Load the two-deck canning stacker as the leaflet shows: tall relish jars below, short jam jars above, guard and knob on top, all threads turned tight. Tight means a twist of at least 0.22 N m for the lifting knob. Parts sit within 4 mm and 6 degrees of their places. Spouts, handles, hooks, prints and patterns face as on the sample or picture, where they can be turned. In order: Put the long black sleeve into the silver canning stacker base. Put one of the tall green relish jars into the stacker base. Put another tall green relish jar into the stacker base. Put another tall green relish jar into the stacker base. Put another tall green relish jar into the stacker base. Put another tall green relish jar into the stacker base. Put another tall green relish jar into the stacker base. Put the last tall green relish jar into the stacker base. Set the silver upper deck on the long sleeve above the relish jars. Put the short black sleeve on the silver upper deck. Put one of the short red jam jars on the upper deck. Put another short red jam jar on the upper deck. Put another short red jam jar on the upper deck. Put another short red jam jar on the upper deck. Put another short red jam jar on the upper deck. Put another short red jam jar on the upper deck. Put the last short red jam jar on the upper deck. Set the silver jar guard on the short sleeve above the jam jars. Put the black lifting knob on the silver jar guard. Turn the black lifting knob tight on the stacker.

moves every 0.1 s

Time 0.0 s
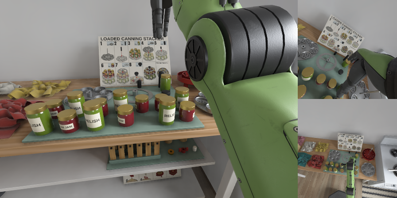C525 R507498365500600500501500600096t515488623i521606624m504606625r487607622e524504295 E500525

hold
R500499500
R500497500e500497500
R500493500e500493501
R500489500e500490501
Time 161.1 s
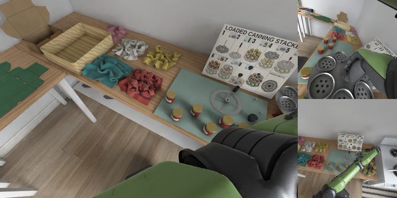C557 R654611317482597486433498574016t515531624i523561625m504562625r490543556e614562286 E475557

B500500431
B500500439
B500500451
R498498501 B500500465
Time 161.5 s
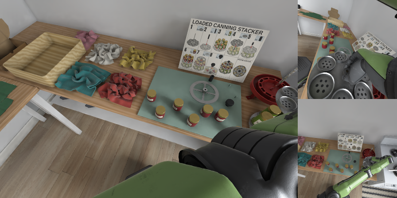C557 R654611317482597486433498574016t516531624i523561625m504562625r490543556e614562286 E475557

B500500481
R498498502
R498498502
hold
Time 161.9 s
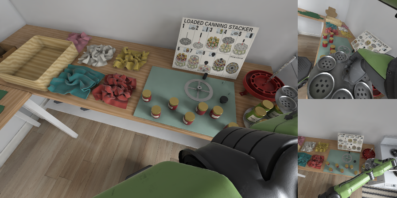C557 R654611317482597486433498574016t516531624i523561625m504562625r490543556e614562286 E475557

R499498500t503532486
hold
hold
hold
hold
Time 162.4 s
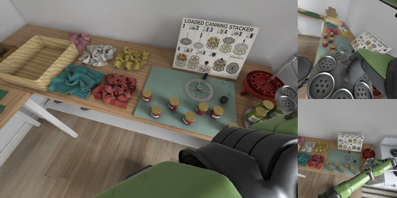C557 R654611317482597486433498574016t516531624i523561625m504562625r490543556e614562286 E475557

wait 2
Rt502532486
R499496500
R499490500e500492500
R499482500e500484500
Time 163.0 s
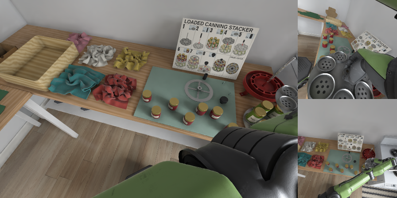C557 R653610317482597486433498574016t515531624i523561625m504562625r490543556e614563286 E475557

R499479499e500479500
R499482499e500483500
R499490499e500491499
hold
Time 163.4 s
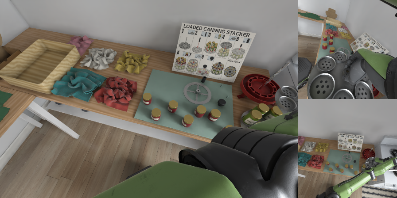C557 R654611317482597486433498574016t515531624i523561625m504562625r490543556e614562286 E475557

hold
hold
hold
R497502501501498500500
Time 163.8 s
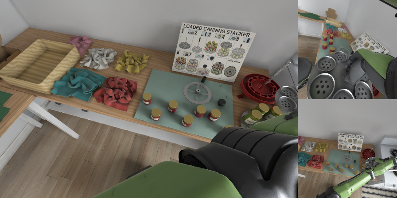C557 R654611317482597486433498574016t515531624i523561625m504562625r490543556e614562286 E475557

R495508503501496500500
R494515504501495500500
R494517503501496499500
R496513502e501501498
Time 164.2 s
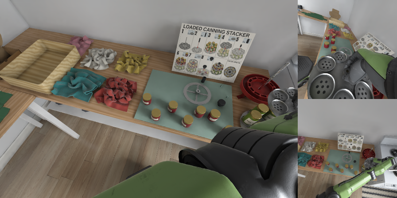C557 R651619319483598487428497570016t515531624i523561625m504562625r490543556e614563285 E475557

R498507500
R499503499
R500499501
R499499500
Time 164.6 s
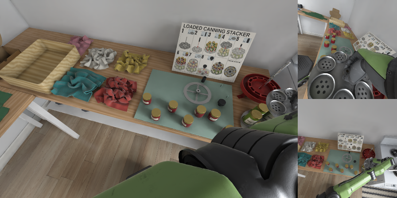C557 R651620319483598487428497570016t515531624i523561625m504562625r490543556e614562285 E475557

hold
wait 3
Rt502531486m501483491
R499498499
hold
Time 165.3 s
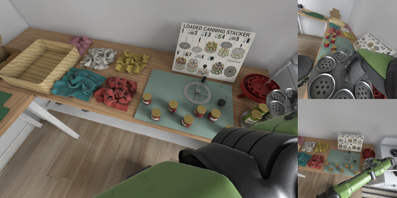C557 R651620319483598487428497570016t514531624i523561625m505562625r490543556e615562285 E475557

hold
hold
R499500499
R499503499501500500500
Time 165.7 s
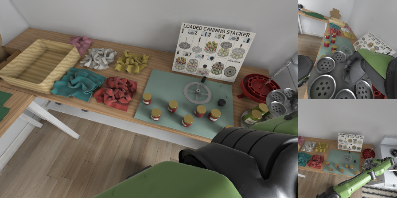C557 R651620319483598487428497570016t513531623i523561625m505563625r490543556e615562285 E475557

R499503499
R500502500501501500500
R499500501
hold
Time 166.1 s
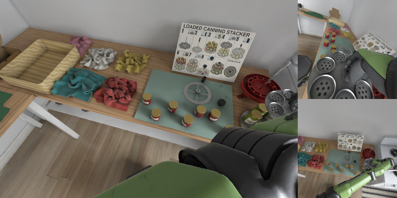C557 R651622319483598488429496570016t513531623i523561625m505563625r490543556e615563284 E475557

R498498500500499500500t504531487m500482491
R499498499500498500500
R499499498
R500499498500501500500
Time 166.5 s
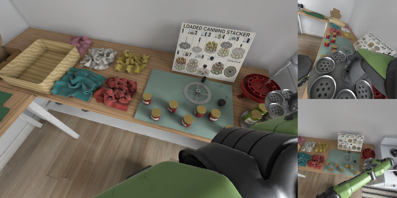C557 R651622319483598488428496569016t513531624i523561625m507563625r490543556e615562285 E475557

R501499499500502500500
R502498500500503500500
Rt505531486
R500498501500501500500
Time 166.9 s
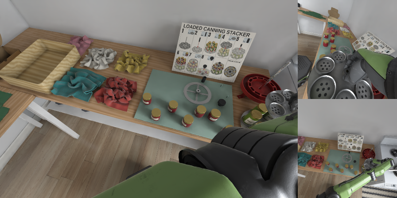C557 R652622319483598488430496571016t514531624i523561625m507563625r490543556e615563284 E475557

R499500501
R498502500
R498501499500499500500
R499499499
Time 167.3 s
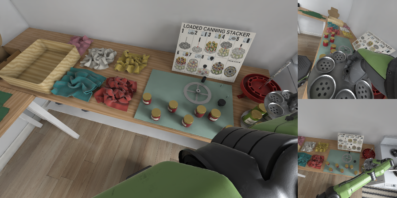C557 R651623319483598488430496571016t514531624i523561625m507563625r490543556e615563284 E475557

hold
Rt506531487
hold
R500503500500502500500
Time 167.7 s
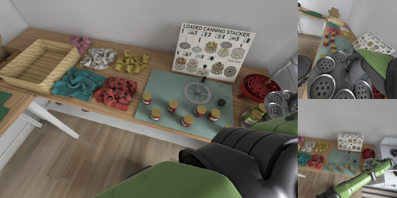C557 R651623319483598488430496571016t515531624i523561625m507562625r490543556e615563284 E475557

R500508500500503500500
R499512499500504500500
R500514499500505500500
R500519499500507500500
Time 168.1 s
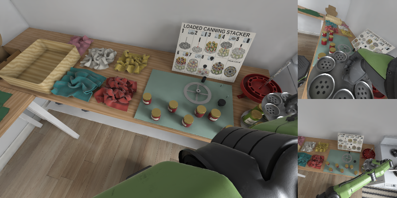C557 R651628319482598489434497575016t516531624i523561625m507562625r490543556e615564282 E475557

R500523499500509500500
R499525499500511500500
R500525499500511500500
R500522499500510500500
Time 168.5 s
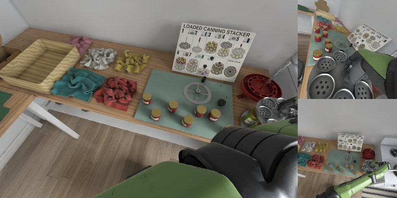C557 R651638319481598491445497583016t517531624i523561625m507562625r490543556e616567279 E475557

R500518499500509500500
R500512499500506500500
R500508499500504500500t502532486
R500505499500503500500
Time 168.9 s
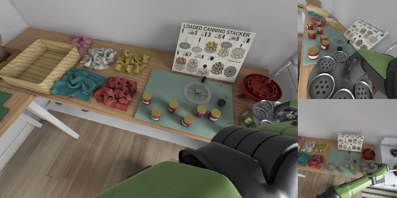C557 R651645319480598493453497588016t516531624i523561625m507562625r490543556e616569276 E475557

hold
R500500500
hold
R500498500500500500500
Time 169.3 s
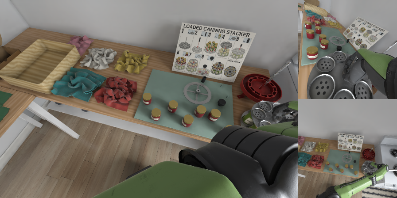C557 R651646319480598494455497589016t516531624i523561625m507562625r490543556e616570276 E475557

hold
hold
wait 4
R500498500500502501500
R500498500500504502500
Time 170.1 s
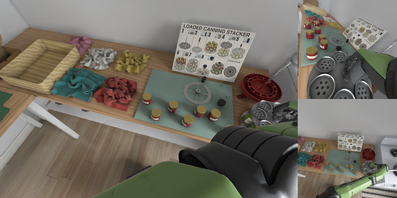C557 R651646319479598494457496590016t516531624i523561625m507562625r490543556e616570276 E475557

R500499499499505502500
R500499499499505502500
hold
hold
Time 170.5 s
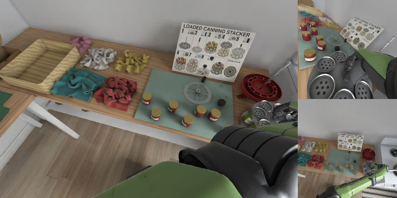C557 R651646319476597494461496592016t516531624i523561625m507562625r490543556e616571275 E475557

R500499500t502525491i498489497m499486494
Rt501509498i499496499m500495498
Rt500499500i500501500m500501500
Rt500498500i500502500m500502500
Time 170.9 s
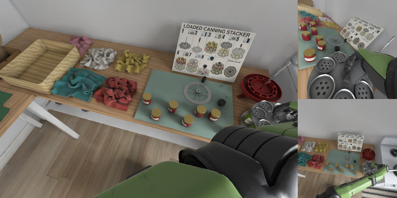C557 R652646319477597494461496592020t516528624i523562625m507564625r490543556e616571276 E475557

Rt500497500i500503500m500503500
Rt500497500i500504500m500504500
Rt500496500i500505500m500504500r500498504
Rt499498500r500497506
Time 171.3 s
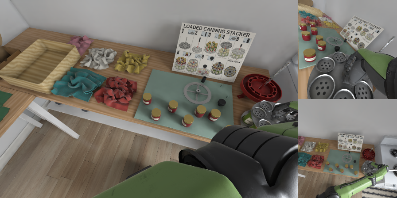C557 R652646319477597494461496592028t516525624i523567625m507568625r490542558e616571276 E475557

Rr500497507
Rr500499506
hold
hold
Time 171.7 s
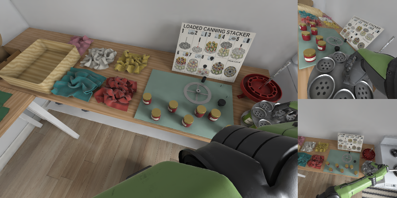C557 R652646319477597494461496592029t515524624i523568625m507569625r490540565e616571276 E475557

R499494500500498500500
R499487500500495500500r500500501
R500477500500491500500
R500468500500487500500
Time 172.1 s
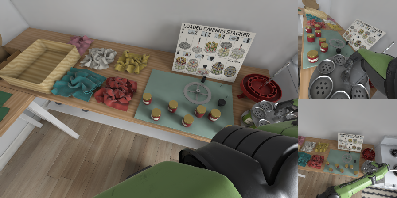C557 R652639319477597492453496588029t515524624i523568625m507569625r490540566e616569277 E475557

R500457500500484500500
R498450502500482500500t500498500i500502500m499502500
R496451509502485500500
R495461518504490500500
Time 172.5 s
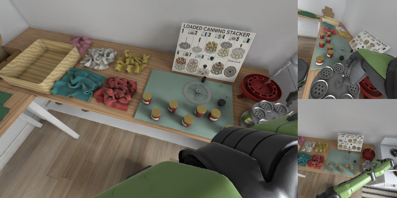C557 R651620321480597489435495576033t515523624i523570625m506570625r490540566e615563284 E475557

R493489530506499499500m500501500
R492517539508506499500
R491532542509511499500
R491535542509514499500
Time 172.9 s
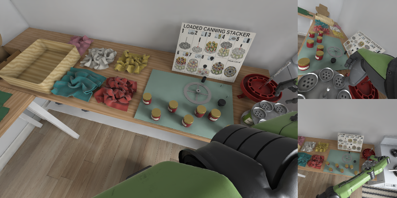C557 R648626337481598501442488580033t515523624i523570625m506571625r490540566e614563287 E475557

R489534543508516500500
R486533543508516500500
R485531544508517500500
R484530543508519500500
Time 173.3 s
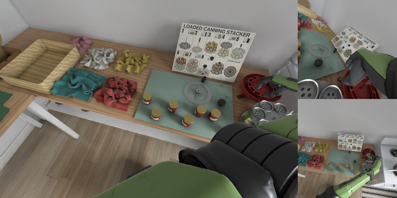C557 R642639355483597516461478590033t515523624i523570625m506571625r490540566e614567286 E475557

R485527541507520501500
R485524538507520501500
R486520534506520501500
R487519530505520501500
